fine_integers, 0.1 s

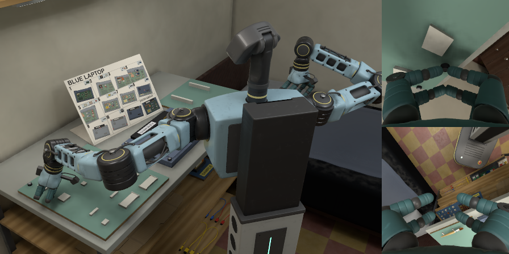R 300 -283 1037, 0 -1 -100, -25 97 -1, 34, tips 19 -25 110, 19 25 109, -19 25 109, -19 -25 110. L 153 709 851, 9 37 -93, -97 26 0, 6, tips 19 10 109, 19 -11 109, -19 -6 107, -19 6 107. Base. Camera -900 434 1740, 82 -19 -53, -23 -97 0
30008,-28343,103669,-3968,31139,-94,3429,1855,-2550,10988,1857,2499,10922,-1857,2500,10922,-1857,-2542,10969,15269,70939,85090,-17176,22335,3400,559,1855,1037,10934,1857,-1142,10942,-1857,-551,10719,-1857,610,10704,0,0,0

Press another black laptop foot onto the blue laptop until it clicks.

30028,-28386,103652,-3969,31140,-81,3426,1856,-2534,10981,1857,2579,10934,-1857,2579,10934,-1857,-2533,10959,18774,67465,87322,-16805,22577,3321,0,1854,443,10536,1857,-240,10338,-1857,-75,10365,-1857,133,10350,-7,4,2
